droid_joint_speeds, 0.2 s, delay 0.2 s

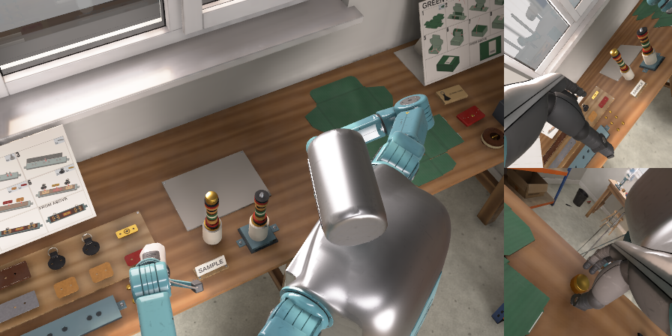R joints 19 73 -47 126 90 -83 -109, 198 -297 23, 0 0 -100, -88 48 0, 54, tips 15 14 125, 24 82 126, 6 83 125. L joints 9 107 20 129 117 -57 -1, 382 272 355, 0 0 -100, -71 70 0, 71, tips 15 12 123, 15 -104 124, 6 -44 74. Torso joints 281. Base. Camera -52 675 1558, 29 -51 -81, -84 -54 4

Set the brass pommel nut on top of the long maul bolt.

[-0.01, -0.01, -0.01, -0.02, -0.01, 0.01, -0.01, 0.55, 0.000, 0.008, 0.000, 0.000, -0.022, 0.002, 0.000, -0.017, -0.002, 0.00, 0.00, 0.00, 0.00, 0.00, 0.00, 0.00, 0.26, 0.000, 0.000, 0.000, 0.000, 0.000, 0.000, 0.000, 0.000, 0.000, 0.000, 0.000, 0.000, 0.00]
